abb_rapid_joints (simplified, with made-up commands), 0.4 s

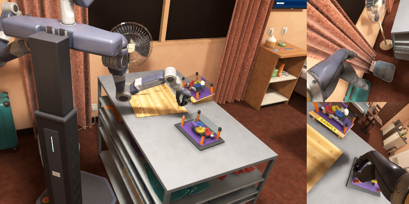R joints 7 31 64 109 -12 -88 -29, 327 -538 132, 0 0 -100, 64 -76 0, 8, tips 15 35 124, 24 59 126, 5 58 125, -10 43 56, -22 42 51. L joints 93 67 -43 99 75 -100 -10, 367 495 325, 0 0 -100, -100 0 0, 96, tips 15 12 123, 21 -106 124, 4 -106 125, -13 -107 122, -28 -104 102. Torso joints 660. Base. Camera -1013 -669 924, 84 19 -52, 28 -96 10
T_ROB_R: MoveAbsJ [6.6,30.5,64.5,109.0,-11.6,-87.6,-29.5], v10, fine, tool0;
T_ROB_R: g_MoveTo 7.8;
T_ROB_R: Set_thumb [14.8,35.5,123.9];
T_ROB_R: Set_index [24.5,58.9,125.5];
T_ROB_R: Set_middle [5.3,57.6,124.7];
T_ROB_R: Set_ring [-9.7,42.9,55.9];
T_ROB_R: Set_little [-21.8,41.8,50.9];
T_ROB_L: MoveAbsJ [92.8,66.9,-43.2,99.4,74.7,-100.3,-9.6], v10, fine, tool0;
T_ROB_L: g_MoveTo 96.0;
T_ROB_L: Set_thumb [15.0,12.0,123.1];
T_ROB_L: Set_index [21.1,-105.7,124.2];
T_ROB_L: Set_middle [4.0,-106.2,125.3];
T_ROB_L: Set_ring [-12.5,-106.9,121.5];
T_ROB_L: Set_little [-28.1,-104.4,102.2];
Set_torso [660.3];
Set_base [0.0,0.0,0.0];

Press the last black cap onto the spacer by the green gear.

T_ROB_R: MoveAbsJ [13.9,29.3,67.3,108.1,-9.5,-85.8,-31.4], v200, fine, tool0;
T_ROB_R: g_MoveTo 0.0;
T_ROB_R: Set_thumb [17.9,57.8,114.8];
T_ROB_R: Set_index [20.9,44.5,120.0];
T_ROB_R: Set_middle [5.3,47.7,119.8];
T_ROB_R: Set_ring [-10.2,42.4,56.0];
T_ROB_R: Set_little [-21.2,41.0,51.6];
T_ROB_L: MoveAbsJ [92.8,66.9,-43.2,99.3,74.6,-100.3,-9.6], v10, fine, tool0;
